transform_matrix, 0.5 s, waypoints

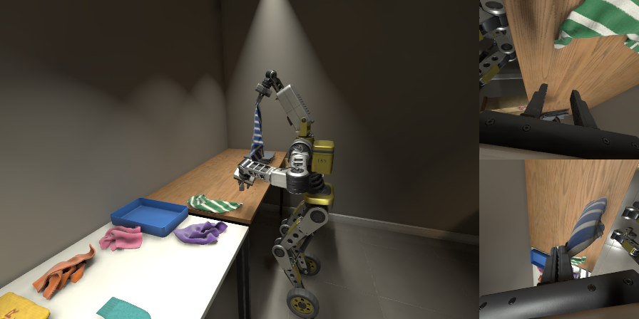R 390 -156 1390, 43 17 -89, -81 -36 -46, 2. L 333 272 954, 28 -58 -77, 95 6 31, 40. Base. Camera -61 1247 1430, 38 -88 -29, -92 -38 -3
right matrix: 0.397 -0.811 0.430 0.390 -0.918 -0.359 0.171 -0.156 0.016 -0.463 -0.886 1.390; gripper: 0.002
left matrix: 0.137 0.949 0.284 0.333 0.815 0.055 -0.577 0.272 -0.564 0.310 -0.765 0.954; gripper: 0.040
base: 0.000 0.000 0.000

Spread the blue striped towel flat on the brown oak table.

right matrix: 0.398 -0.810 0.430 0.390 -0.917 -0.360 0.171 -0.156 0.016 -0.463 -0.886 1.390; gripper: 0.000
left matrix: 0.124 0.976 0.179 0.330 0.592 0.072 -0.803 0.220 -0.796 0.206 -0.569 0.993
